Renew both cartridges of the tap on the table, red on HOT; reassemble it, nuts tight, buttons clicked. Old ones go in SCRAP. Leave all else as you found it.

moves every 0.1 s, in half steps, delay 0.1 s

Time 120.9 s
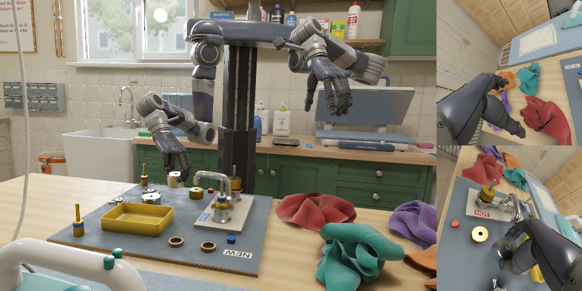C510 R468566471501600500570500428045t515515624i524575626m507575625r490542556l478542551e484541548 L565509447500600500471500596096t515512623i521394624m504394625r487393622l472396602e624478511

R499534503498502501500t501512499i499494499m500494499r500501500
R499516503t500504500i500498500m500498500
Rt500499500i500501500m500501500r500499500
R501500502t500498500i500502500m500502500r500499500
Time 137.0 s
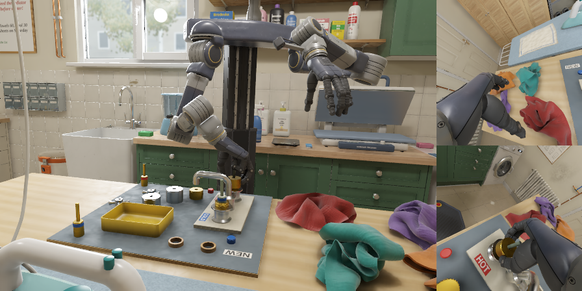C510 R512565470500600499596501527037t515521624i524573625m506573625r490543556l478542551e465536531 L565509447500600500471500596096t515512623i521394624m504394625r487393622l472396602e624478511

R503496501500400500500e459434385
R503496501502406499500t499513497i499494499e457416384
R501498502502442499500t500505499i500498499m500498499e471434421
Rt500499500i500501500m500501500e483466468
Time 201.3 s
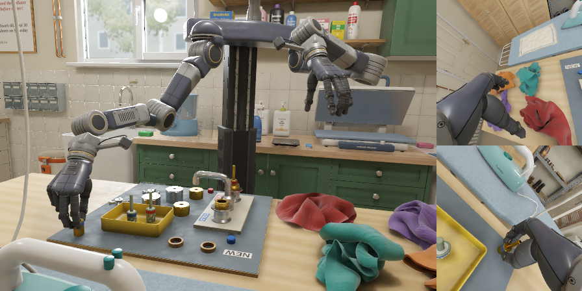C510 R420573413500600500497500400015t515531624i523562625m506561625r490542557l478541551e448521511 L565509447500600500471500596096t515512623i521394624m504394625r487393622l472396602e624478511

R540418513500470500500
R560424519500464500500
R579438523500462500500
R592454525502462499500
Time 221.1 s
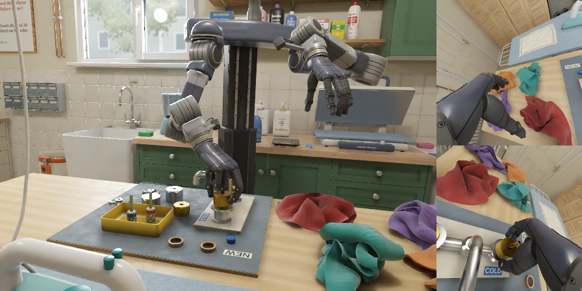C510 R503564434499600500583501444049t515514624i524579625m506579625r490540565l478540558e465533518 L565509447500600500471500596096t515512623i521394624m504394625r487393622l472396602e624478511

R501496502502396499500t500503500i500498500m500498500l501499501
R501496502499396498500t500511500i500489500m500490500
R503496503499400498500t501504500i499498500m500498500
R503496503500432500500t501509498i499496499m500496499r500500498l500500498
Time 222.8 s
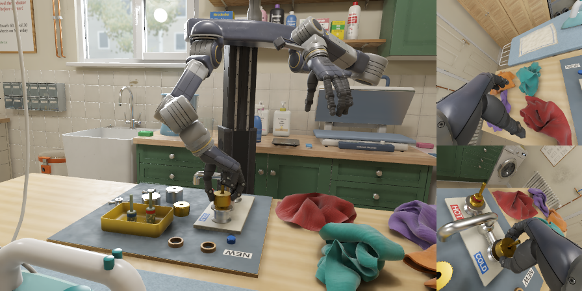C510 R503564434500600500598500520037t514521624i523573625m507573625r490541557l478541551e461517496 L565509447500600500471500596096t515512623i521394624m504394625r487393622l472396602e624478511

R501500504500608500500m499493498r499501499
R501500504498608501500
R503500503498606501500
R503500503500606500500
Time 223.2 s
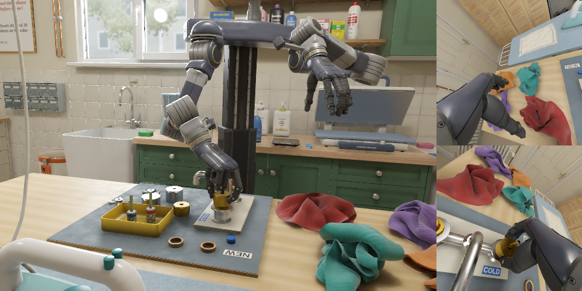C510 R503564434500600500583500444037t514521624i523573625m506573625r490542556l478542551e463531516 L565509448500600500471500596096t515512623i521394624m504394625r487393622l472396602e624478511

R501500502500606500500
R501500502501604502500e536516535
R503500501501602502500
R503500501499602503500
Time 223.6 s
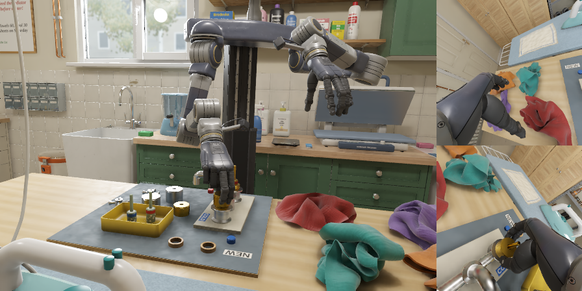C510 R503564434501600501519501402037t515521624i523573625m506573625r490542556l478542551e473538529 L566508448500600500471500596096t515512623i521394624m504394625r487393622l472396602e624478511

R501500502499602503500
R501500502501604502500
R501498502501596502500t502512498i500494499m500495499e517480429
R501498502499556503500t500503500i500498500m500498500
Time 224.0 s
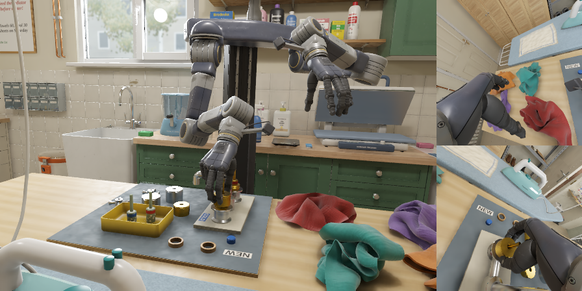C510 R503564434500600500445501416037t515521624i523573625m506573625r490542556l478542551e478537523 L566509448500600500471500596096t515512623i521394624m504394625r487393622l472396602e624478511

R501498502498514501500t500499500i500501500m500501500
R501498502500494500500t500498500i500503500m500502500
R501498502502478499500t501497500i500504500m500504500
R501500502502444499500t500497500i500504500m500504500
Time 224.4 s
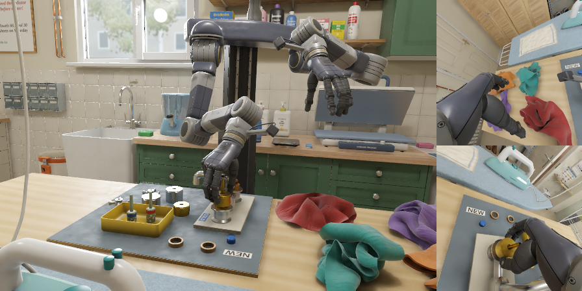C510 R503564434500600500436500423042t514518624i523576626m506575625r490542556l478542551e479536518 L565509448500600500471500596096t515512623i521394624m504394625r487393622l472396602e624478511

R501500502500412500500t500497500r500499502l500499501
R499498504498398501500t500498500r500499504l501498503
R499498503498396501500l501498506
R498498501498396501500r500499506l500500504e469494501
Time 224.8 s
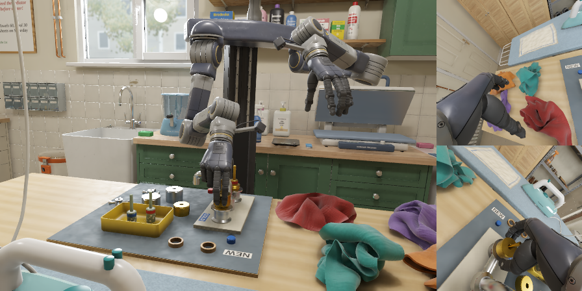C510 R503564434500600501496501400048t514515624i523579626m506578625r490541559l478540553e476538528 L566508448500600500471500596096t515512623i521394624m504394625r487393622l472396602e624478511

R498498501500396500500l500500502
R499498503500396500500r500499505l500500502
R501500502499396498500r500500502
R501498502501396497500r500500502
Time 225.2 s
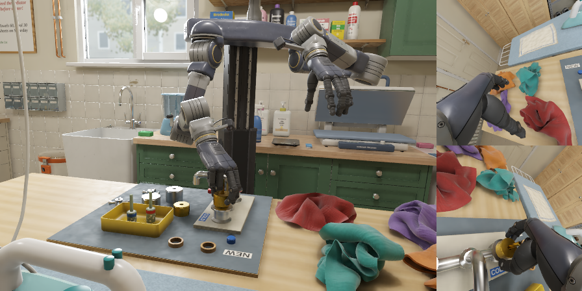C510 R503565434499600500568500426048t514515624i523579626m506578625r490540565l478540557e468536525 L565509447500600500471500596096t515512623i521394624m504394625r487393622l472396602e624478511

R499498503502396499500l501500501
R501498502500394500500l501500501
R501496504500394500500t501505500i500495500m500495500l501499501
R501496504500396500500t501503500m500496500
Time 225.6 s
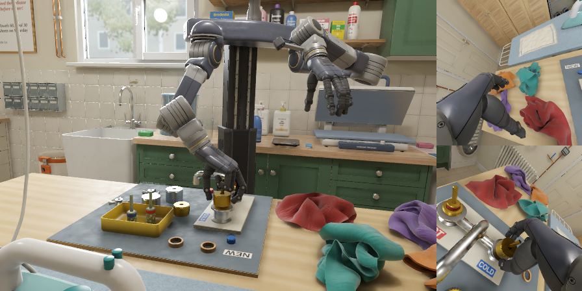C510 R503565434499600500600501497048t514515624i523579626m506578625r490540566l479540559e460525507 L565509448500600500471500596096t515512623i521394624m504394625r487393622l472396602e624478511

R503496501500408500500t501506499i500497499r500500499
R503496501500446500500t500503500i500496500m500497500r501500500
Rt500499500i500495500m500495500
Ri500501500
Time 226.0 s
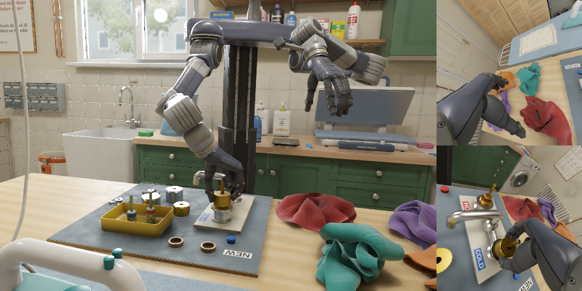C510 R503564433500600500588500548040t515519624i524574625m506573625r490540566l479539559e463512491 L566509447500600500471500596096t515512623i521394624m504394625r487393622l472396602e624478511

R499498504500512500500t500503500i500499500m501500500r499500500
R499500503500552500500t501511499i500496499m500498499r499500498l500501499e477532541
R499500503500588500500t501515498i499493499m500495498r500500497l500500497
R499500504500604500500t501511498i499495499m500495498r500500497l501500497
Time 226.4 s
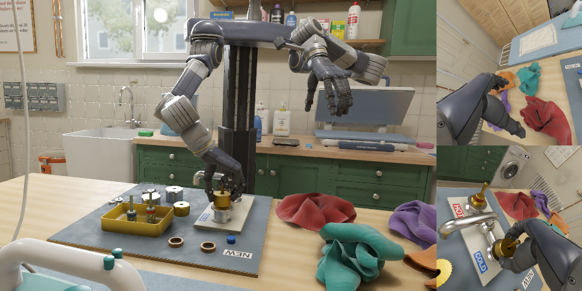C510 R503565434499600500597501524038t515520624i524573625m506573625r490540565l479539558e461516495 L566509447500600500471500596096t515512623i521394624m504394625r487393622l472396602e624478511

R501498504498606501500t502511498i499494499m500494498r500500497l501501497
R501498504498606501500t503512498i499493499m500493498r500500497l501501498
R501498504500606500500t503514497i499492499m500492498r500500497l500500498
R501498504500606500500t503516496i499491498m500491497r500500497l500500498
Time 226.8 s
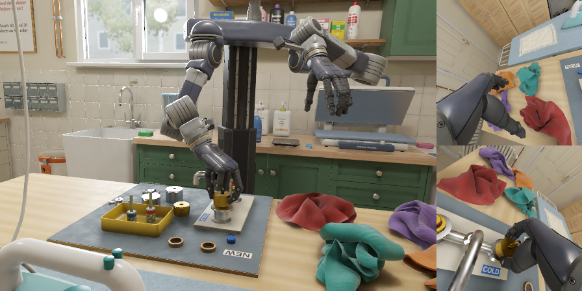C510 R503565434499600500585501447037t514521624i524573625m506573625r490540561l479540555e462530515 L565508448500600500471500596096t515512623i521394624m504394625r487393622l472396602e624478511

R503498503500606500500l500500498
R503498503498604501500t503515497r500501497l500501498
R503498503498600501500t503516497
R503498503501600502500e520502490
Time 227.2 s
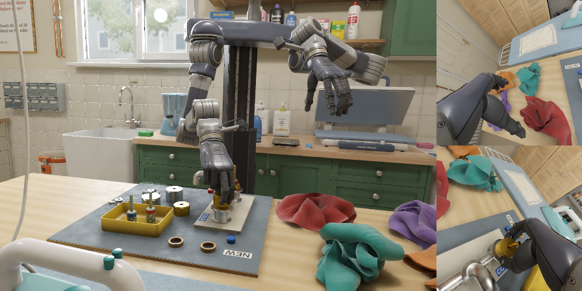C510 R503565434500600500522500402037t515521624i524573625m506573625r490540558l479540552e472538529 L565509448500600500471500596096t515512623i521394624m504394625r487393622l472396602e624478511

R503498503501600502500m500492498r499501499l500501499
R503498501501602502500
R503498501501600502500t502513498i499493499m500493499r500501499
R503498501499566503500t501505499i500497499m500498499r501500500
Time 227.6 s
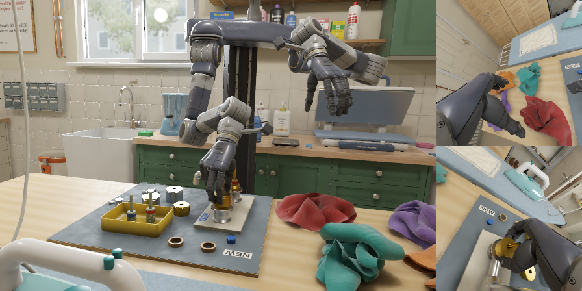C510 R503565434501600500449501414037t515521624i524573625m506572625r490541557l478541551e477537524 L565509448500600500471500596096t515512623i521394624m504394625r487393622l472396602e624478511

R503498501499522503500t500499500i500501500m500501500l500499501
R501498502501496502500t500499500i500503500m500502500
R501498502503484501500t501498500i500504500m500503500
R501498504502452499500t501497500i500504500m500504500
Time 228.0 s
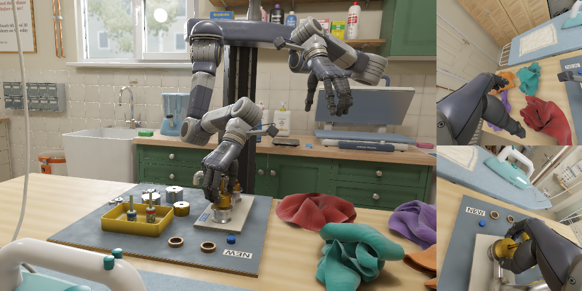C510 R503565434500600499436499423041t514518624i524575625m506574625r491541557l478541552e479536518 L566509448500600500471500596096t515512623i521394624m504394625r487393622l472396602e624478511

R501500504500416500500t500497500i500503500e474512550
R499500504500398500500t500497500m500502500r499499502l501500502
R499498503500396500500m500501500r499499506l501498503
R501498502500396500500m500501500l501499505
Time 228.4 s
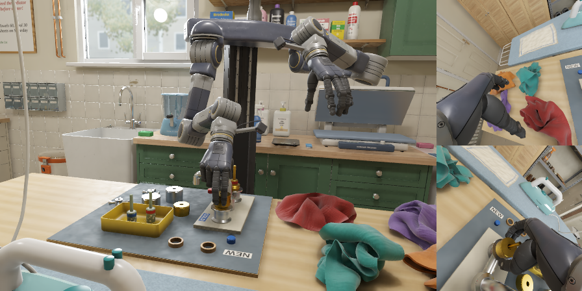C510 R503565434500600501492501400048t515515624i524578625m506578625r490541558l479540553e475538527 L566508448500600500471500596096t515512623i521394624m504394625r487393622l472396602e624478511

R500500500500396500500r500500503
R500500500500396500500r500500502l500500503
R501498502499396498500r500500502
R499498504499396498500r500500502l500500502
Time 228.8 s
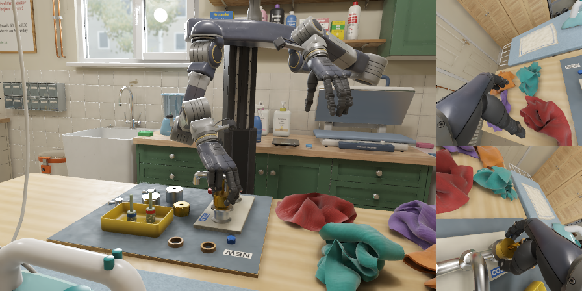C510 R503565434499600500565501424049t515515624i524578625m506579625r490540563l479539558e468536525 L566509447500600500471500596096t515512623i521394624m504394625r487393622l472396602e624478511

R499498504500394500500r500500502
R501498502500394500500
R501498502502396499500t500504500i500497500m500497500r500500501
R501498504502396499500t500511500i500490500m500490500
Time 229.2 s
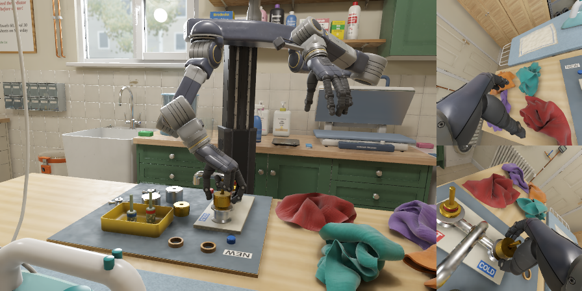C510 R503565434500600500600500492049t515515624i524578625m506579625r490540566l479539559e460526508 L565509448500600500471500596096t515512623i521394624m504394625r487393622l472396602e624478511

R503496503500402500500t500505500i499498500m500498500e521424407
R503496501500436500500t500499500i499500500m500499500
R501496502t500506499i499498500m500498499r500500499
Rt501513498i500493499m500494498r500500497l500500497
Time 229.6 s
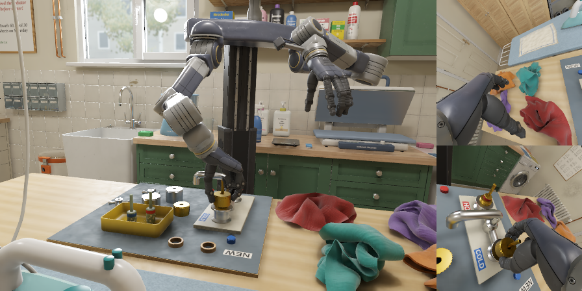C510 R503565433500600500588500547041t515519625i524575625m506575625r490540566l479539559e462512491 L565509447500600500471500596096t515512623i521394624m504394625r487393622l472396602e624478511

R499498504498504501500t501518496i499491498m500492497l501500497
Rr500500497
Rt502517496i499491498m500491498r500500497l501501498
Rl501501498
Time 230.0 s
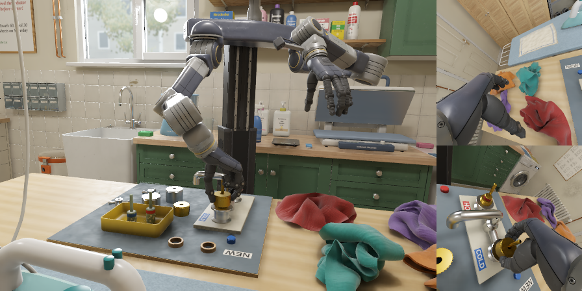C510 R503565434500600500588500547037t515521624i523573625m506573625r490540562l479540556e462512491 L565509448500600500471500596096t515512623i521394624m504394625r487393622l472396602e624478511

Rr500500497l500500498
R501498504500504500500m500492498l500500498
R501498504500540500500r500501497l500500498
R501498504500582500500
R499498504500602500500l500501498
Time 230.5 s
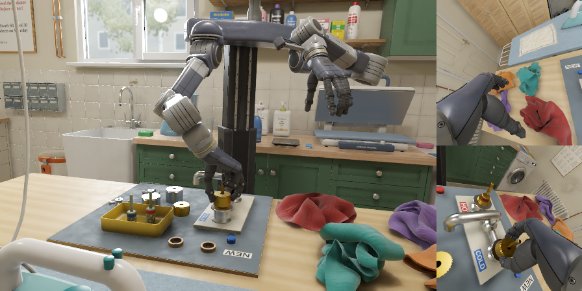C510 R503565434500600500593500536037t515521624i524572625m506572625r490540559l479540553e461515494 L566509447500600500471500596096t515512623i521394624m504394625r487393622l472396602e624478511

R499498504500606500500
R501498504500606500500r499501499
R503498503498606501500e527552584
R501498504498606501500
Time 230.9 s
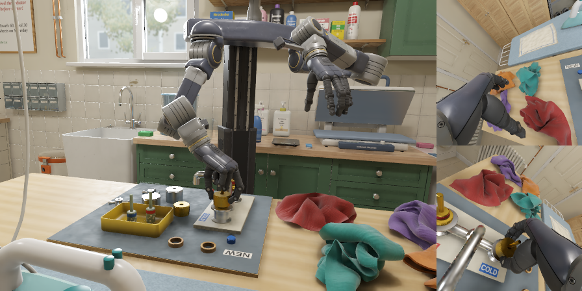C510 R503565434500600501591500459037t514521624i524573625m506573625r490541557l478541552e461529514 L565509448500600500471500596096t515512623i521394624m504394625r487393622l472396602e624478511

R501498504500604500500t503517497r500501499l500501499
R503498503500604500500
R503498503501602502500
R503500503501600502500
